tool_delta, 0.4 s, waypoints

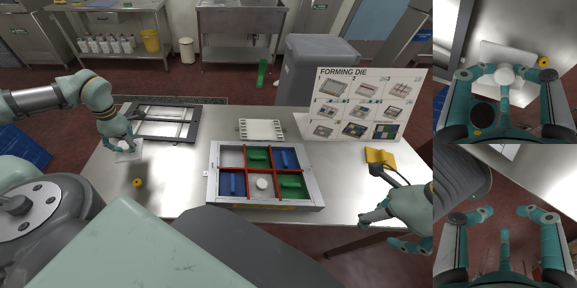R 366 420 110, 0 100 0, 100 0 -5, 48, tips 0 -32 146, 28 16 147, -28 16 147. L -324 491 402, 1 100 0, 82 -1 -57, 34, tips 0 25 146, 22 -12 145, -21 -12 146. Base. Head 31 50. Camera 590, 0 77 64, 100 0 0

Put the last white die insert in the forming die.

R500501500t500500500i500500500m500500500 L583624473500500511485t500483493i478512489m521512489 B500500500 E499500
